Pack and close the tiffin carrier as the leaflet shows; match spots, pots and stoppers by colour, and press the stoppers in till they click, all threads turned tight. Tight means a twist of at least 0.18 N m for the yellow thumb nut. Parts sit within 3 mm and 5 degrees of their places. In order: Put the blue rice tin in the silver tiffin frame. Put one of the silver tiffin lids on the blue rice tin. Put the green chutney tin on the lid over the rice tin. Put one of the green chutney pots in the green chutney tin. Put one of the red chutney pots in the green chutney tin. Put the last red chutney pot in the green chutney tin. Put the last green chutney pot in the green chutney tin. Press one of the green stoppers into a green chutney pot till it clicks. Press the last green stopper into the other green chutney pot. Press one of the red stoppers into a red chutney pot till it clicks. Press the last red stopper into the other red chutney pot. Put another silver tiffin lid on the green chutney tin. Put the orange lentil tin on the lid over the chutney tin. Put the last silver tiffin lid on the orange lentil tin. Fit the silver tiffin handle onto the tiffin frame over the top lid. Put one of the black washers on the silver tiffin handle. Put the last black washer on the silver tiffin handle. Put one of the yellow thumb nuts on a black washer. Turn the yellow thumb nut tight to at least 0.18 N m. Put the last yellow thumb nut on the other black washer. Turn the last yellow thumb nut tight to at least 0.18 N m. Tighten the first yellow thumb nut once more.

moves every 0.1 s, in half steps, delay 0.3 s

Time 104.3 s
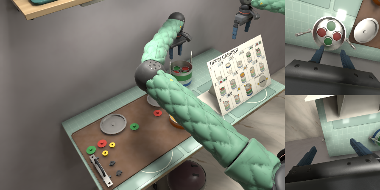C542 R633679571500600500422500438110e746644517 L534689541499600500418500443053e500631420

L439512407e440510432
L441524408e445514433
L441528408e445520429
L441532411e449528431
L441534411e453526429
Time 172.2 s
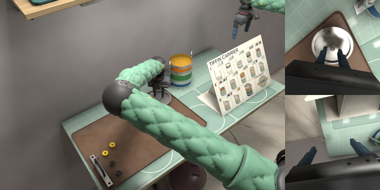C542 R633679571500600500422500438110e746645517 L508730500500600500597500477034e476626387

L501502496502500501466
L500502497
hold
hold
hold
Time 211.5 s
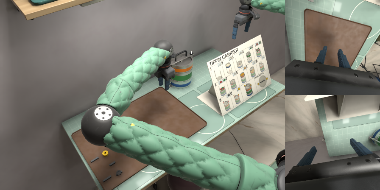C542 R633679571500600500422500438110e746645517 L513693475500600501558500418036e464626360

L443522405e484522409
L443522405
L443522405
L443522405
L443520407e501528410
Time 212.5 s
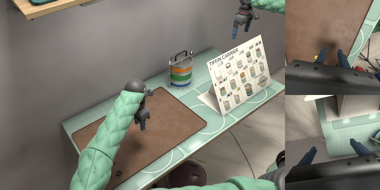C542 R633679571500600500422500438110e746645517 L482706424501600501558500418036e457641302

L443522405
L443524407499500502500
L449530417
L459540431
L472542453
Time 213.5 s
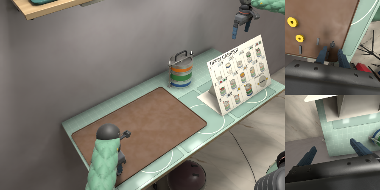C542 R633679571500600500422500438110e746645517 L458722385500600500558500418036e469659259

hold
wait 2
L503498502
hold
Le494492515
L503498500
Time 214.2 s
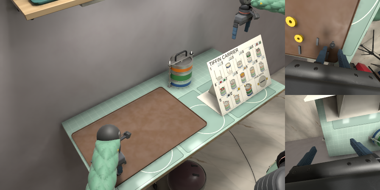C542 R633679571500600500422500438110e746645517 L458723385500600500558500418036e469660259

hold
L501500498
L500514497
L501530496
L501536496
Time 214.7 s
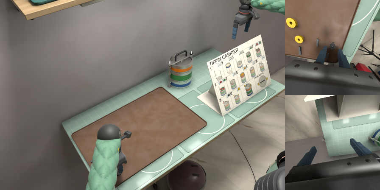C542 R633679571500600500422500438110e746645517 L459723386500600500558500418036e469659260

L500532497
L501520498
L501510498
L501504498
L501502498500500500464
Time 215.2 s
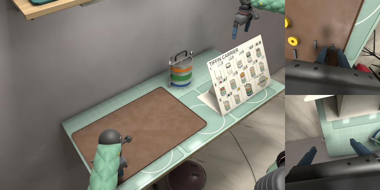C542 R633679571500600500422500438110e746645517 L458731385500600500558500418036e469660260

L501500498
L501500498
hold
hold
hold
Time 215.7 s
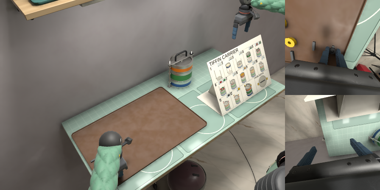C542 R633679571500600500422500438110e746645517 L458733385500600500558500418022e468660260

hold
L506474509
L514448522
L527442549e475468558
L537448576500498500500
L542454589
L545462592
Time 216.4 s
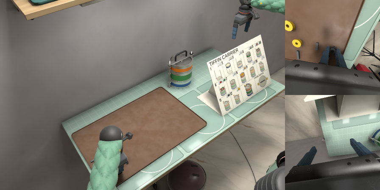C542 R633679571500600500422500438110e746645517 L460727389500600500558500418021e468659262

L548464591501498498500
L546462590e474464607
L543462590e479462611
L545462592502498501500e485460613
L546464590
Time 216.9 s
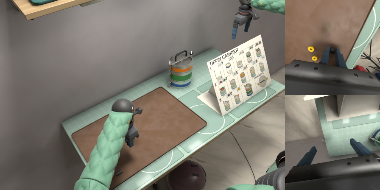C542 R633679571500600500422500438110e746645517 L472716414501600500559499420020e459650286

L545464592500498500500
L545464592
L543464590e504472611
L544464589503498500500e509472610
L545462592e514474611
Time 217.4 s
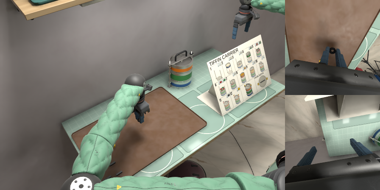C542 R633679571500600500422500438110e746645517 L484706440500600499561499420021e456639314

L543464588500498500500e518478609
L543464590500498500500e522480610
L543464590502498501500e526484605
L545462592e532484607
L543464588503498500500e536484605
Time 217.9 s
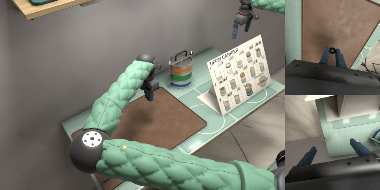C542 R633679571500600500422500438110e746645517 L496697465500600499562499421021e459631342

L543464590501498498500
L543464588500498500500
L544464589502498501500
L543462590502498501500
L542464589e558492601
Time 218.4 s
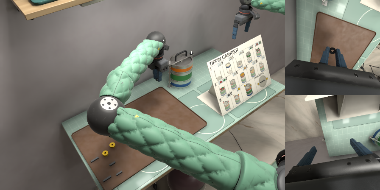C542 R633679571500600500422500438110e746645517 L508688491501600499563499423021e467625368

L544464589503498500500e563492600
L543466588
L538480577502498501500
L530496564
L519512538
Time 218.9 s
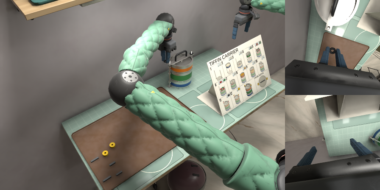C542 R633679571500600500422500438110e746645517 L520678517501600500565499424021e481621393

L507518515
L500514500
L498508496
L501502496
hold
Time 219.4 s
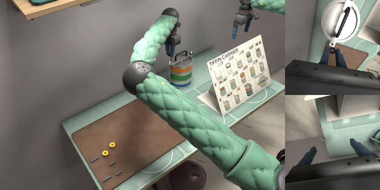C542 R633679571500600500422500438110e746645517 L526680529500600500565500424021e490622406

hold
hold
hold
hold
L499496494
L497496493
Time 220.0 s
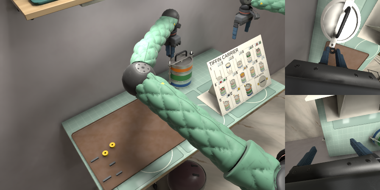C542 R634679571500600500422500438110e746645517 L526681529500600500565500424021e490623407

hold
hold
hold
hold
hold
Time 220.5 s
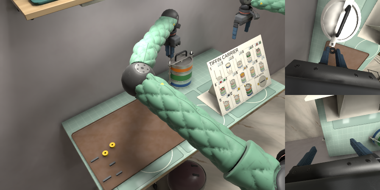C542 R633679571500600500422500438110e746645517 L526681529500600500565500424021e490623406

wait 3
L500516497
L500534500
L500536500
L501522498
L501514496
L501510496
hold
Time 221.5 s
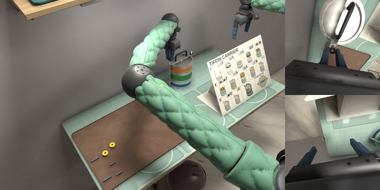C542 R633679571500600500422500438110e746645517 L526687529500600500565500424021e489626407

hold
hold
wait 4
L500508497
L500518497
L500516497
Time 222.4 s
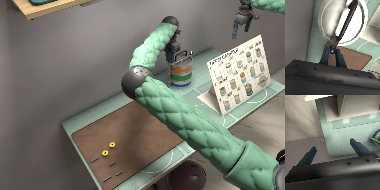C542 R633679571500600500422500438110e746645517 L526690529500600500565500424021e489628407

L500508497e510510517
hold
hold
hold
hold
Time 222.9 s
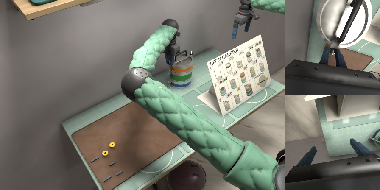C542 R633679571500600500422500438110e746644517 L526693529500600500565500424021e489629407

L500498497500500500510
L500498497500500500508
hold
hold
L501480496
L497454493500498500500
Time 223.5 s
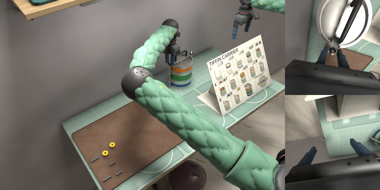C542 R633679571500600500422500438110e746644517 L526694529500600500565500424031e489628407

L484452474500492500500
L461474442500484500500
L441498421500480500500
L438514415501478498500e452508436
L437522413500474500500e453510432
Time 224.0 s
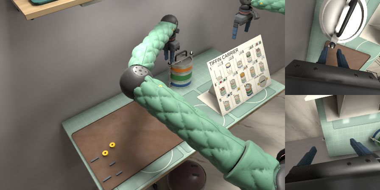C542 R633679571500600500422500438110e746644517 L524687526500600500569500427029e488625405

L439522414500474500500e456514431
L439522414500476500513e459516431
L440522415498476499500e463514431
L437522413498476499500
L437524413500476500500
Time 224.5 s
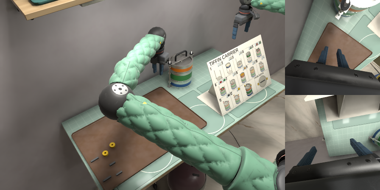C542 R633679571500600500422500438110e746645517 L507692503500600501583500444029e473625383

L438526411500476500500
L439522414500476500500e474518430
L442522416498476499500e479516430
L439524414498476499500e480520429
L439524417500476500500e483520428
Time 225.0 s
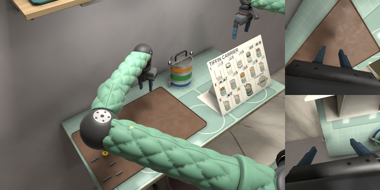C542 R633679571500600500422500438110e746645517 L490699480500600501594500465042e463628358

L437522413500476500500
L437522413500476500500
L439524414499476502500
L439524414499476502500
L440522415498476499500e496524433
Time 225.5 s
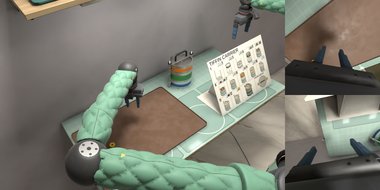C542 R633679571500600500422500438110e746645517 L475705459501600501599500485042e457632334

L439524417500476500500e500522436
L439526417500476500500e502522432
L446530424500480500500
L455540436500482500500
L472544457500488500500
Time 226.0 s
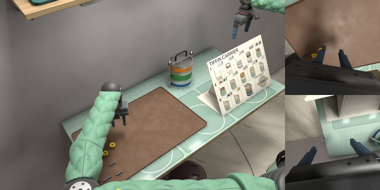C542 R633679571500600500422500438110e746645517 L456713434500600500599500510042e456639310

L487536481
L496522492499498502500
hold
L503498500500500500500
hold
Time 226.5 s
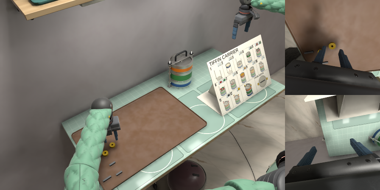C542 R633679571500600500422500438110e746645517 L447724422500600500598499522042e457645297

hold
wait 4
L501516498
L501534498
L498536499e495506524
L498530499
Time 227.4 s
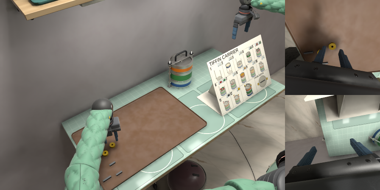C542 R633679571500600500422500438110e746645517 L448725422500600500598500522042e457646297

L500520497
L501512496
L501504498
L501502498502500501460
L501500498500500500460
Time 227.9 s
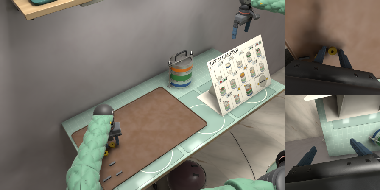C542 R633679571500600500422500438110e746645517 L447733422500600500598500522042e456648299

L500500497500500500460
hold
L501498498500500500475
hold
hold
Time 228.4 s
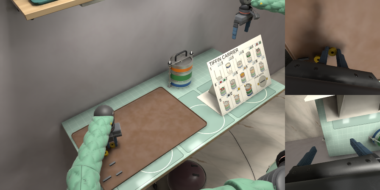C542 R633679571500600500422500438110e746645517 L447734422500600500598500522025e456648299

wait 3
L508472506500496500500
L517446517500490500500
L537438541500480500500e496474546
L557448561500470500500e495470573
L569452575500464500500e496466588
L568458576500462500500e499466590
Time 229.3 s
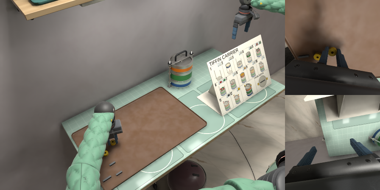C542 R633679571500600500422500438110e746645517 L448731424500600500597500524025e456647300

L568460576500462500500
L568460576501462498500
L569460575501460498500
L566462572500462500500e513470595
L568460576502462501500e517466599
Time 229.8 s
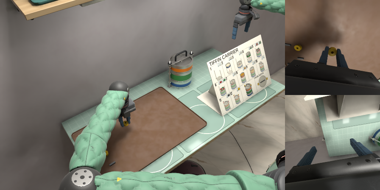C542 R633679571500600500422500438110e746645517 L466717444500600500583500556025e456637319

L567460575502462501500e520470596
L568462574501462498500e523474598
L568462574501462498500e527474599
L566462572500462500500e531476597
L567460575500462500500e537476599
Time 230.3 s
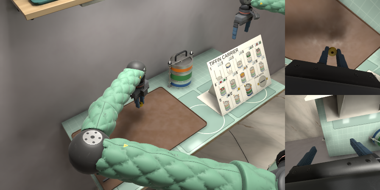C542 R633679571500600500422500438110e746645517 L485707465500600500557500582025e459628343

L565460574501462498500e540478595
L566460572503462500500
L566460572502462501500
L566462572500462500500
L568462574500462500500
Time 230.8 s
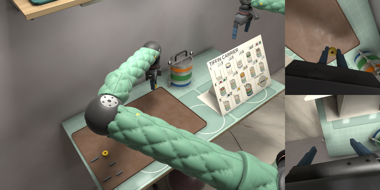C542 R633679571500600500422500438110e746645517 L503697487500600500524500597025e468619366

L566462572500462500500
L568460574503462500500e566482590
L566460572503462500500
L566462572500462500500
L568464576500462500500
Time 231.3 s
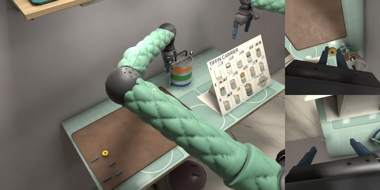C542 R633679571500600500422500438110e746645517 L522687508500600500487500599025e482612389

L567466575502462501500
L569466575503460500500
L568468574503460500500
L568472574500462500500
L561488566500466500500
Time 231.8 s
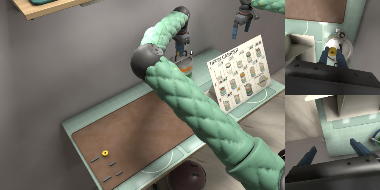C542 R633679571500600500422500438110e746645517 L541677530500600500451500587025e502606409

L549504552502472501500
L529514531503482500500
L510518510
L498514499
L500508497500500500500
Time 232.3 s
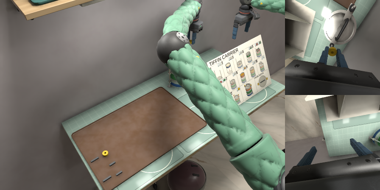C542 R634679571500600500422500438110e746644517 L557673548500600499427500568025e522608427

hold
hold
hold
hold
hold
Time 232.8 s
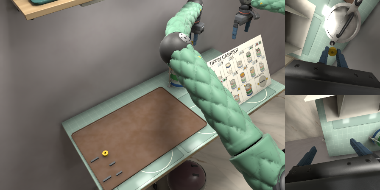C542 R633679571500600500422500438110e746644517 L559677551500600500423500564025e524610428

hold
L499496494
L497496493
hold
hold
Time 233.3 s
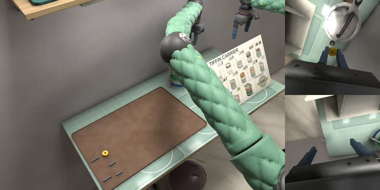C542 R633679571500600500422500438110e746644517 L559677551500600500423500564025e524609428

hold
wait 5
L501522496
L501544496
L501548496
L500532497
